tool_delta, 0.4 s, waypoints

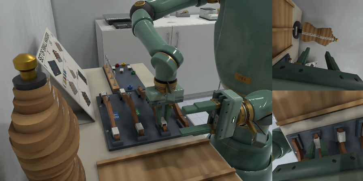R 89 431 577, 0 100 0, -96 0 -27, 17. L 116 298 392, -96 0 -27, 0 -100 0, 52. Base. Camera 487, 0 49 87, 100 0 0

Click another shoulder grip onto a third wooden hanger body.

R499500517500500500492 L500500500 B500500500
